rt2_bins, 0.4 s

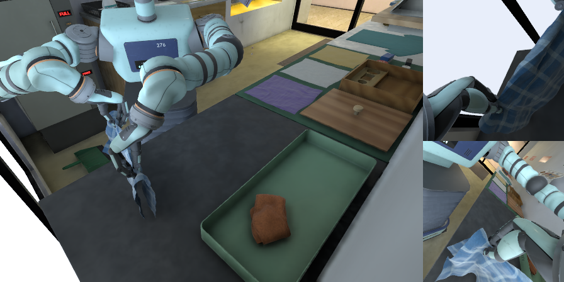R 495 -109 934, 0 1 -100, -27 96 1, 0, tips 12 29 105, 18 39 104, 4 39 106. L 687 -63 934, 16 3 -99, -27 96 -1, 0, tips 11 -33 106, 17 -43 106, 3 -41 107. Base. Camera 1064 33 1310, -75 15 -65, 21 98 -1

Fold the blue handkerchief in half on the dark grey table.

0 127 128 128 127 127 126 255 128 128 128 128 128 128 128 128 128 127 128 128 128 128 127 255 128 128 128 128 128 128 128 128 128 128 128 128
